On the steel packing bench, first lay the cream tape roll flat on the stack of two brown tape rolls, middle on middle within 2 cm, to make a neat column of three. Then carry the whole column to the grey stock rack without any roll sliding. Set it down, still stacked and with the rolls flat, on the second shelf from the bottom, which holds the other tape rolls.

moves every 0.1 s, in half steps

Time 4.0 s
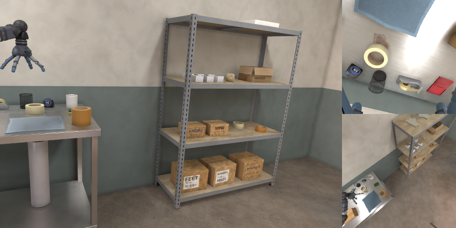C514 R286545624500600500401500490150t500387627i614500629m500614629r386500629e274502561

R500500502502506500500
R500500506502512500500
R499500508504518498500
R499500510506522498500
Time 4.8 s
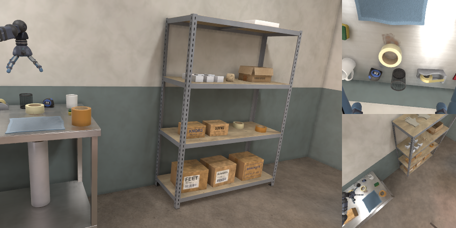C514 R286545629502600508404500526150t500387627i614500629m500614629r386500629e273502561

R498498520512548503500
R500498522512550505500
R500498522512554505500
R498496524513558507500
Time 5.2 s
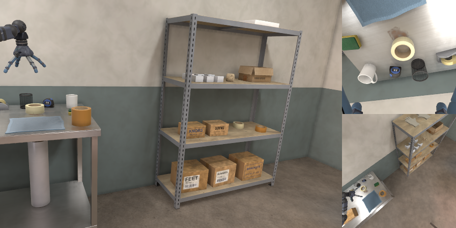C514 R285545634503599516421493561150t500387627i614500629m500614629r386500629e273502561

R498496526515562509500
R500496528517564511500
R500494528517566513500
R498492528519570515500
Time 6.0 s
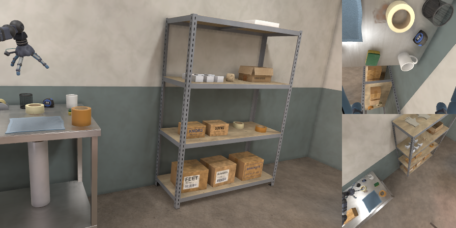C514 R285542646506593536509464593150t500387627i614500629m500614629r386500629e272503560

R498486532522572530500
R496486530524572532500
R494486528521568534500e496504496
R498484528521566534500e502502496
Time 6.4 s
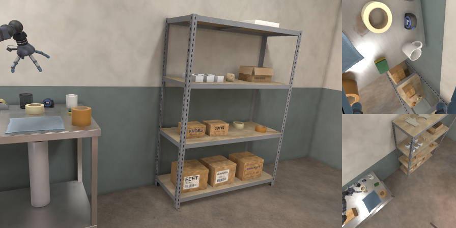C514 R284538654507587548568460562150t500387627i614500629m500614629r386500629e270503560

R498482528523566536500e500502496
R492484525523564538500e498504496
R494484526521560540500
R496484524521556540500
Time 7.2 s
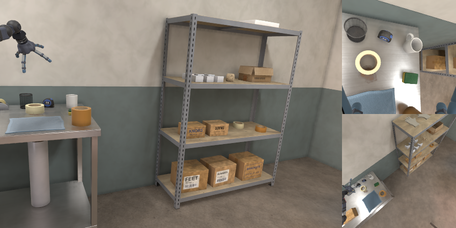C514 R282530664508574566597508479150t500387627i614500629m500614629r386500629e269504559

R497484518517540535500
R497486514515536533500
R495488512514532531500
R497488512512528529500
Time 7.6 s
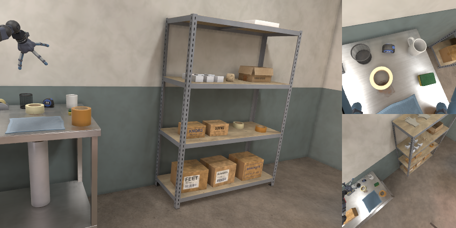C514 R282528667509569571585532459150t500387627i614500629m500614629r386500629e269504559

R497488512512524527500
R497490508510520523500
R500494506507516519500
R498494506507512515500
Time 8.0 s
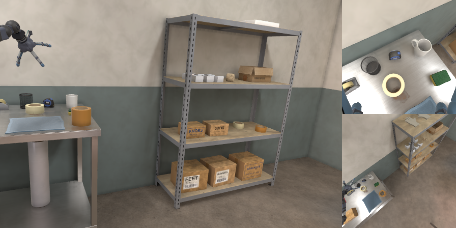C514 R281525670508565575570550449150t500387627i614500629m500614629r386500629e269504559

R500494504505510510500
R500498502504506506500
R500496502
hold
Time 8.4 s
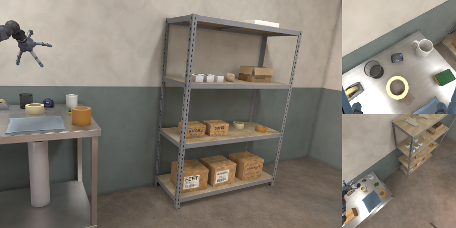C514 R281525670509564576565554447150t500387627i614500629m500614629r386500629e269504559

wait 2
R500502500
R500510500e500510502
R500520500e500520502
R500530500e500530502
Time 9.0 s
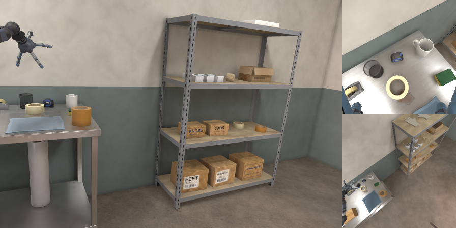C514 R281527670509564576566554447150t500387627i614500629m500614629r386500629e269507558

R500538500e500536502
R500548500e500542500
R500550500e500542500
R500544500e500540500
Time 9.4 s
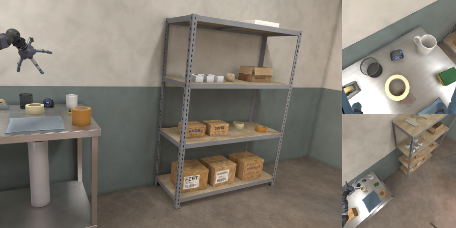C514 R281535670509564576566554447150t500387627i614500629m500614629r386500629e269515558

R500540500e500538500
R500536500e500538502
R500538500e500540502
R500540500e500540502
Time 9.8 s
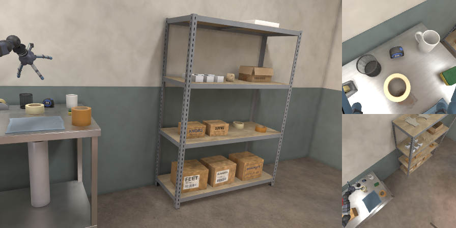C514 R281545670509564576566554447150t500387627i614500629m500614629r386500629e269524558

R500540500e500540500
R500540500e500540500
R500540500e500540502
R500540500e500540500
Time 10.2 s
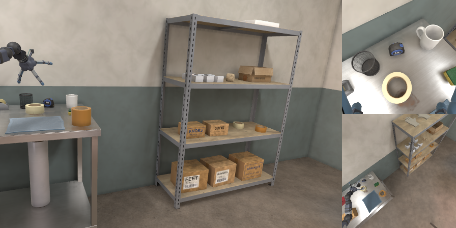C514 R281554670509564576566554447150t500387627i614500629m500614629r386500629e269533558

R500538500e500538502
R500538500e500538500
R500536500e500538502
R500540500e500540500
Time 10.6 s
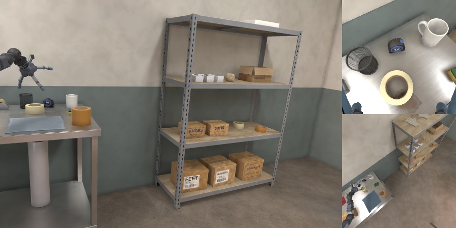C514 R281563670509564576566554447150t500387627i614500629m500614629r386500629e269541558

R500540500e500540502
R500540500e500540502
R500538500e500540502
R500540500e500540500
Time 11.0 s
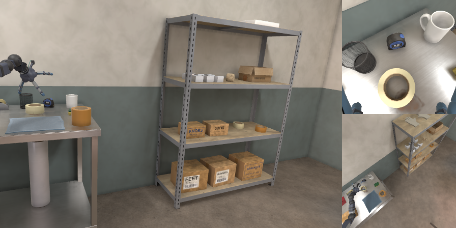C514 R281571670509564576566554447150t500387627i614500629m500614629r386500629e269550558

R500538500e500540500
R500532500e500538502
R500520500e500530504
hold
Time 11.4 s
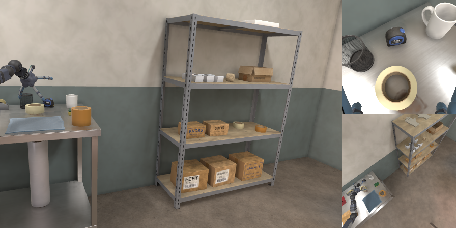C514 R281578670509564576566554447150t500387627i614500629m500614629r386500629e269558559

R500502500
hold
hold
hold
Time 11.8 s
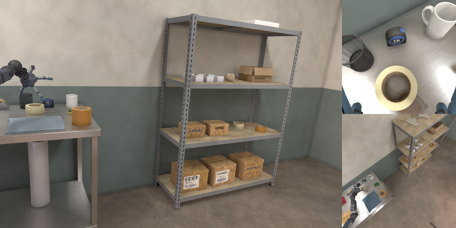C514 R281578670509564576566554447150t500387627i614500629m500614629r386500629e269558559

R497526510t500501501i499500501m500499501r501500501
R494550520500500502500t500505503i495500503m500495503r505500503
R494558522t500505504i494500504m500494504r506500504
R497554516i494500503m500494503r506500503
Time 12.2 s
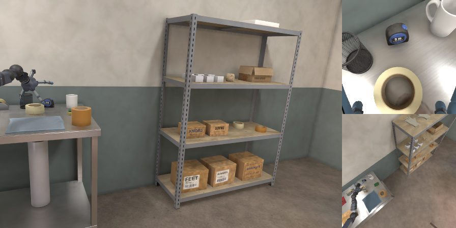C514 R280587673508564576565555447150t500391630i610500632m500610632r390500632e268557560

R497546510t500505504i494500503m500494503r506500503
R500536506t500503502i497500502m500497502r503500502
R500520502t500510506i486500508m500486508r514500508
R500506500t500502502i499500501m500499501r501500501
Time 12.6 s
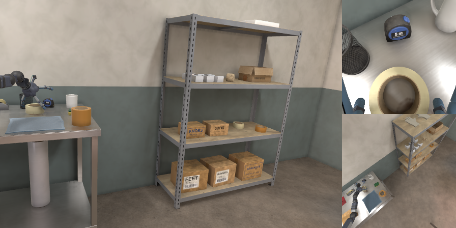C514 R280594675508564576565555447150t500396634i603500635m500603635r397500635e268557560

Rt500504503i492500504m500492504r508500504
Rt500497499i505500497m500505497r495500497
Rt500499500i500500501m500500501r500500501
R500502500t500502503i497500503m500497503r503500503
R500506500t500507505i491500506m500491506r509500506
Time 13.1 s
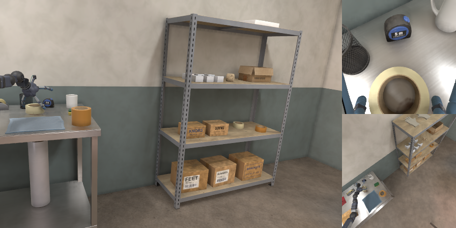C514 R280595675508564576565555447150t500397636i600500638m500600638r400500638e268557560

R500506500498498500500t500510507i489500507m500489507r511500507
R500506500t500511507i488500507m500488507r512500507
R502506500500500500500t500511507i488500505m500488505r512500505
R500506500t500510504i488500503m500501500r499500499
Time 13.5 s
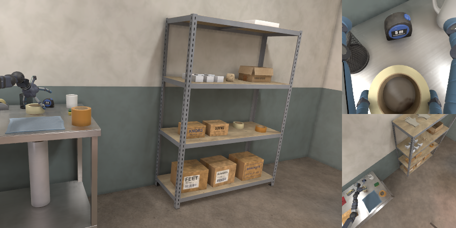C514 R280596675507565576566554447150t500408644i589500645m501590644r410499644e268556561

R500508500t500509502i496500501m499503499
R500508500t500508500i497500500m498504498
Rt500499499i496500501m498494502r504501502
Rt500504502i480500504m499478507r520501507
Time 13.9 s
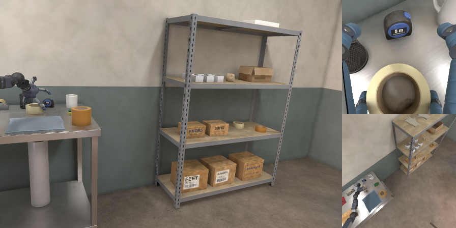C514 R280597675508565576566554447150t500420647i581500647m501591644r408499643e268556561

Rt500515504i464500504m499462508r537501509
Rt500526505i454500500m499451506r549502507
Ri464500498m495456504
R500496502t500509501i485500499m490468503r533510504
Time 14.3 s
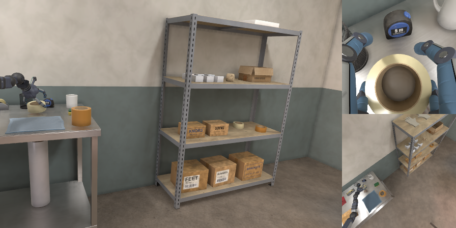C514 R280597675508565576566554447117t500437651i543500650m513570649r426488648e268557561

R500478500t500482495i540500497m486509496r495514497
R500456500t500478495i546500497m483516495r490517496
R502432502i539500496m482516494r490517496
R504414502t500492498m488507497r496511498
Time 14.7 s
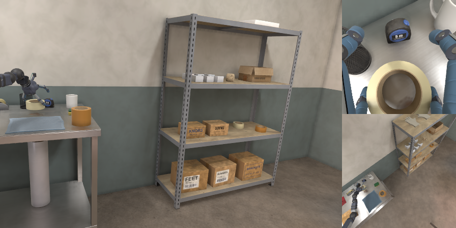C514 R280589675508565576566554447146t500423647i573500648m503584644r416497644e269556561

R518404499500504500500m490501499r501509500
R539406493500506500500t500499500m493496501r504508501
R563420489500510500500t500501500m495493503r507506503
R584442482498514500500m496490504r510505504
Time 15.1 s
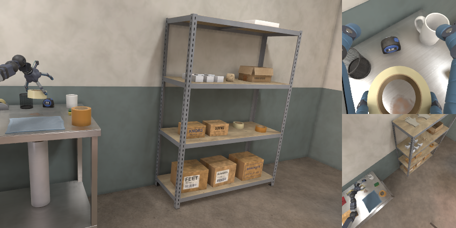C514 R288569673511564576563554445150t500420647i579500647m497590642r412502643e272553564

R596466477498516500500m497488505r512504504
R602484472500518500500m497486505r513504504
R603494466500520500500m497484506r514504505
R601498464500520500500m497483506r515504505
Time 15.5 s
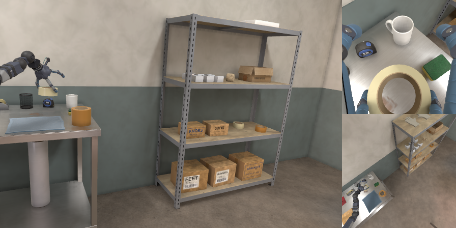C514 R310564667521565573555554437149t500421647i579500647m499587644r414500644e280552563

R601500462500518500500m496483505r516505505
R600502457500518498500m495483505r517506505
R598502453500518500500m494483504r517507504
R594500449498518500500m493483504r518508504
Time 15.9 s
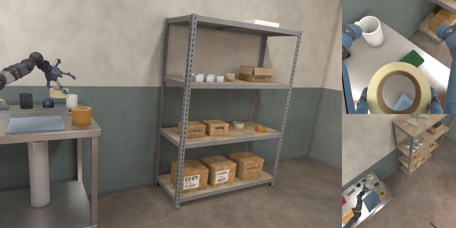C514 R332565658531564570546554430145t500421647i579500647m503583645r417497645e288553559

R596500445498520500500m491483504r518509504
R590500445500520500500m490483504r518510504
R591500439500520500500m490482504
R589500437500518500500m489482504r519511504
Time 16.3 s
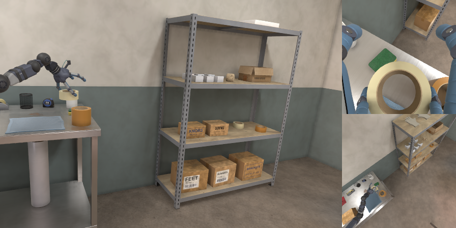C514 R352565646541565565535554424145t500421647i579500647m503582645r418497646e295554554

R583502436500518500500m488481504r519512504
R577500438500518500500r520512504
R567500443498516500500m487480504r521513504
R558500446498514500500m486479504
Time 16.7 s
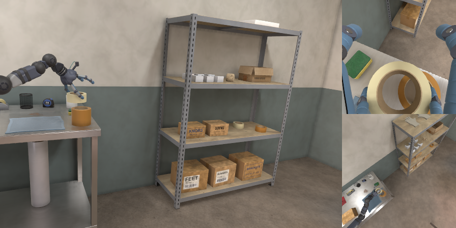C514 R368565634548565560526554420145t500421647i579500647m503582645r418497646e301554549

R548500452500512500500r522514504
R539500459500510500500m485478504
R524500478m484478504r523515504
R509498493m484477504r523516504
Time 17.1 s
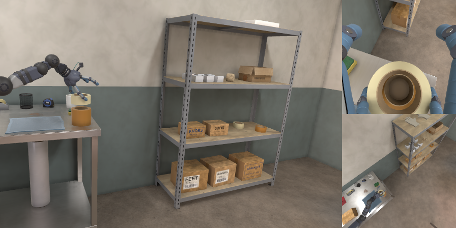C514 R378565624552565556520554418145t500421647i579500647m503582645r418497646e304555546

Rm483476504r524516504
Rr524517504
Rm482475504r525517504
R500502502r526518504
R500514504m481474504
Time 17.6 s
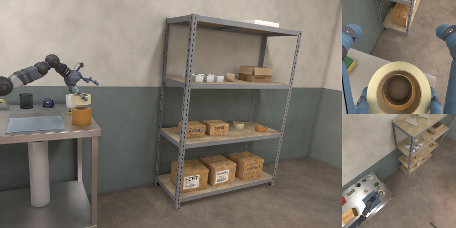C514 R378565624552565555520554418145t500421647i579500647m502582645r418497646e304555546

R500526506r527519503
R498530506m480473504r527520503
R498528504m480472504r528520503
R500524502m480471504r528521503
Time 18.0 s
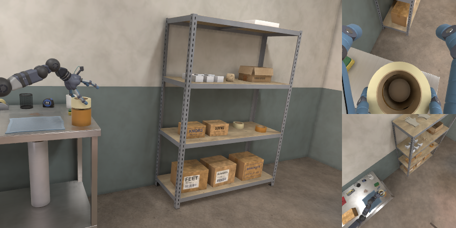C514 R378571625552565555520554418145t500421647i579500647m502583645r418497646e302556545

R500518500m480470504r529521503
Rr529522503
Rm479469503r530522503
R500504500m478469503r531523503
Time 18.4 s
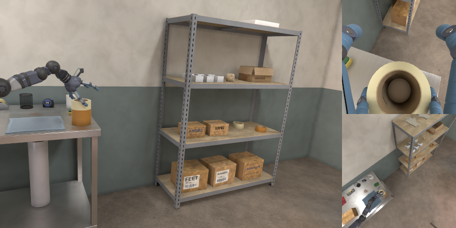C514 R378573625553565555520554418144t500421647i579500647m502582646r418497646e302557545

hold
R498502500500500502500m477468502r532524502
Rt500498500i502500500m498499501r501503501
Rt500494500i506500500m497503501r498503501
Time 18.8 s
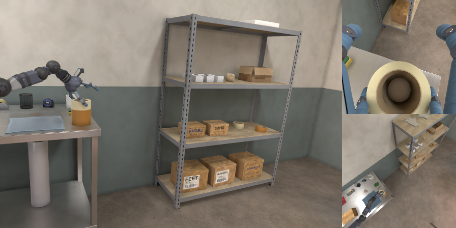C514 R378574625552565555520553418146t500420647i580500647m503582646r416497645e302557545

R500502500t500491499i509500499m496507500r494504500
Rt500490497i510500497m495510497r491505498
Rt500490495i510500495m495512494r489505495
Rt500489493i511500493m496514491r487504492
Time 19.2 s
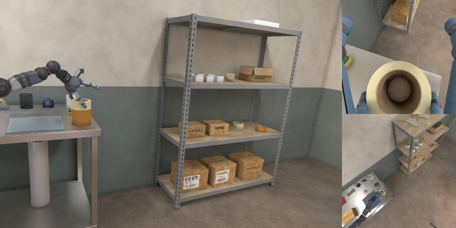C514 R378574625552566555520553418150t500410644i590500644m499593643r407501643e302557545

Rt500488492i512500492m499513491r489500492
Rt500489492i512500492m501509493r490498493
Rt500489491i513500492m502508494r491498493
Rt500489491i513500492m502510494r489499493
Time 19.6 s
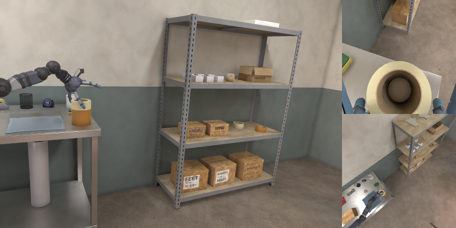C514 R378574625552565555520554418150t500394633i606500634m499607633r393501634e302557545

Rt500491493i511500493m501509494r491499494
hold
R498500498t500503502i499500500m500500499r501500500
R489500487500498494500i495500503m500495503r505500503
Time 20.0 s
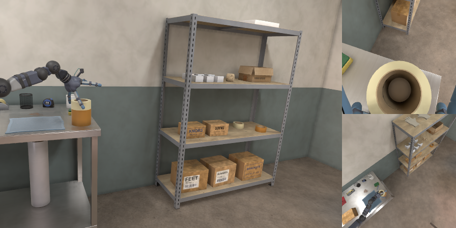C514 R377574625552565555520554418150t500388628i614500629m500614629r387500629e302557545

R476500474501494488500m500494504
R465506463500486474500t500504503i495500503m500494503r506500503
R461510457495478461500t500505503i494500504m500494504r506500504
R463516461490472451500t500500501i499500500m500499500r501500500
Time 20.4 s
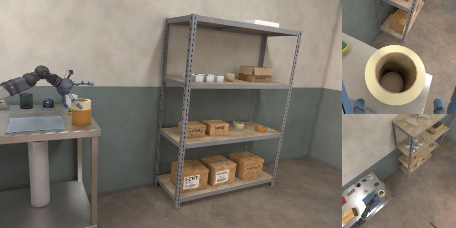C514 R371574618557556560537547420150t500394632i607500633m500606634r394500634e293567536

R470518470486470445500t500500501i498500501m500497502r503500502
R478522476482472442500t500506504i489500507m500487507r513500507
R482522479480476444500t500502501i498500501m500498501r502500501
R483522483478478442500i502500499m500503498r497500498
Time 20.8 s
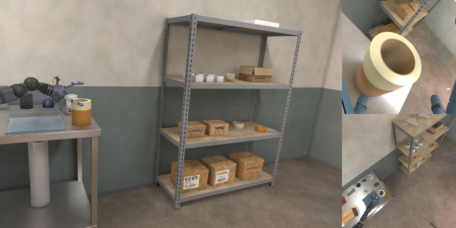C514 R365579611564536567569510428150t500397635i601500637m500599637r401500638e282574524

R483524483478480442500t500497498i505500496
R483528485478482442500
R487528487477484440500
R493532491477488440500
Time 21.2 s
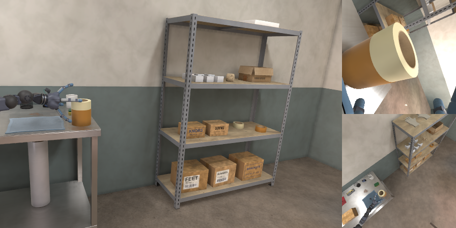C514 R362584608568519571572466440150t500395633i605500634m500605634r395500634e275578516

R498536496477490440500
R511542511476492444500
R524546524480496450500
R533530537486498467500
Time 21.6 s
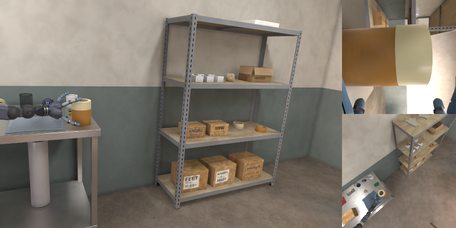C514 R366593612569503573555432452150t500394633i604500634m500605634r394500634e276577517

R537514539493500485500
R535506535
R528502528
R515502515
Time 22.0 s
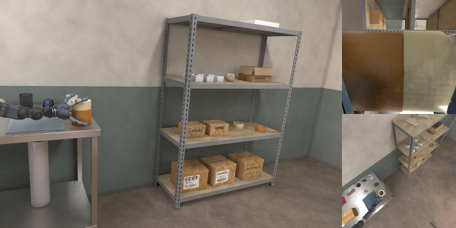C514 R372594619569502573552429453150t500394633i604500634m500605634r395500634e285573526

hold
R500500500
hold
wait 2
R498502500t500502502i496500503m500496502r503500502
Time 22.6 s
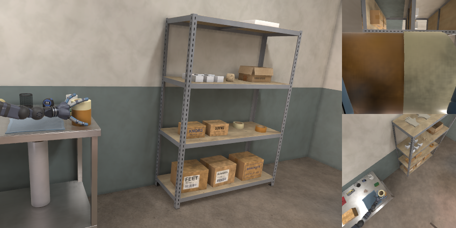C514 R372594619569502573552429453150t500394633i604500634m500605634r394500634e285573527

R498506502t500506505i493500505m500493505r507500505
R498508502t500509507i490500507m500490507r510500507
R500506502t500511508i488500508m500489508r511500508
R500506500t500511507i489500507m500489507r512500507
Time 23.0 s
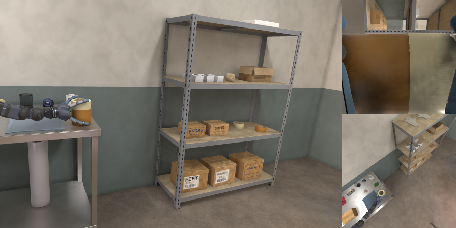C514 R372596619569502573552429453150t500405641i594500642m500595641r404500641e286572527

R500506500t500511507i489500506m500488507r512500507
R500506500t500509505i489500504m500488505r501500501
R498506502t500508502i502500499m500502499r498500499
R500508500t500500499i493501503m501493503r509499503
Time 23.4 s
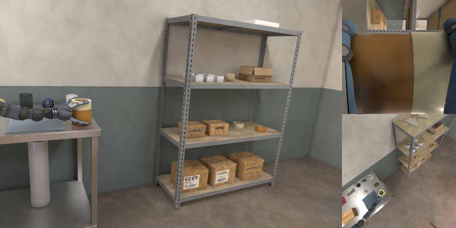C514 R372596619569502573552429453150t500413646i589499644m499589645r408501643e286572528

R500508498t500510502i475501507m501474507r531498508
R500506498t500521504i453501507m501453507r549498508
Rt500526505i450502506m501453506r548498506
Rt500526505i455506505m505459504r544495505
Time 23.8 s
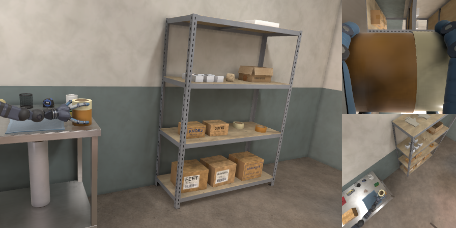C514 R372597619569502572552429452145t500418646i579495647m494578647r419506647e286572528

Ri460509504m509462504r542490504
Ri461511504m511462504r542488504
Rr542486504
Ri461512504m512462504r542485504
Ri461513504m513462504r541483504
Rt499525504i461514504m514462504r541482504
Rt499525504i461515503r541480503
R498500502t499525504i460516503m515462503r541479503
R498486502t499524504m516462503r541478503
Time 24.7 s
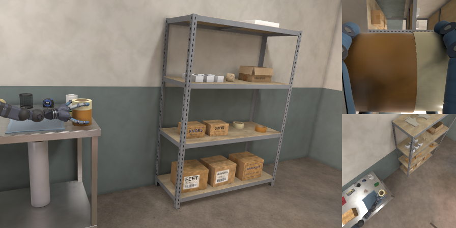C514 R372597619569502572552429453145t500418646i579495647m494579647r419505647e286572528

R498468500t499524504i460517503m517462503r541477503
R500440500t499525505i460518503m518464503r541477503
R504422500t499526505i460519503m519465503r541476503
R508412497t499526505i460520503r541475502
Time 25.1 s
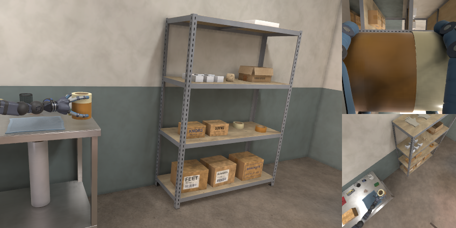C514 R372585619569503573553429453145t500417646i579495647m494578648r419504647e284574525

R513410489502502500500t498526505i460521503m520465503r540474502
R522412480502506500500t498526505m521465503r540473502
R528416472502508498500t498527505i461522502m522465503r540472502
R533426466502508498500t498527505i461523502m523466503
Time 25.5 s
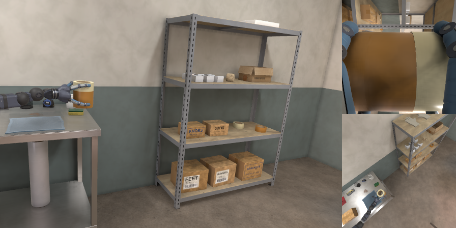C514 R377567614572503570551429450146t500416646i579495647m494578648r418503647e284574524

R535438463502510498500t498527505m524466503
R535450461500510498500t498527505i461524502m525466502
R533460462500510498500t498527505
R529470466502508498500t497527505i461525502m526465502
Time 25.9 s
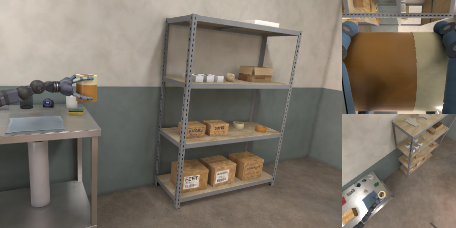C514 R384557605577502564546429447146t500416646i579495647m494578648r419503647e287573523

R522476474502506498500t497527505m527465502r539472502
R513486485t497528505i461526501
R504494494500502500500t497528505m528465501
Rt497528505i461527501m529465501
